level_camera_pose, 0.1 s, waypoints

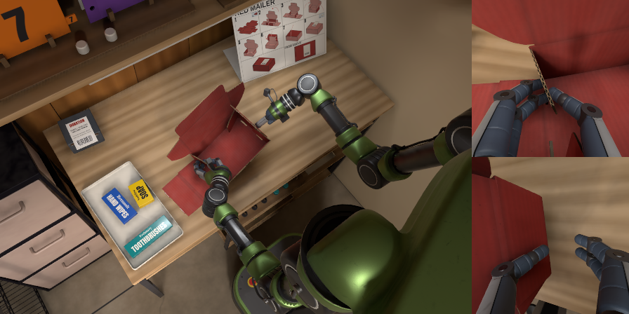R 184 1174 682, -38 92 2, 70 28 66, 40, tips 0 -11 142, 12 45 147, -12 47 147. L -20 1242 550, -44 59 68, 82 -5 57, 0, tips 0 5 143, 12 -17 148, -12 -7 146. Base. Camera 2094, 7 90 42, 100 -8 0
R546793420462592502570528566040t500500500i500500500m500500500 L495811387456559568582495557000t500500500i500500500m500500500 B500500500

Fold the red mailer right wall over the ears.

R546792421463593503571526566060t500467504i500491500m500489500 L495811388455560567581496558000t500478487i500530487m500520489 B500500501
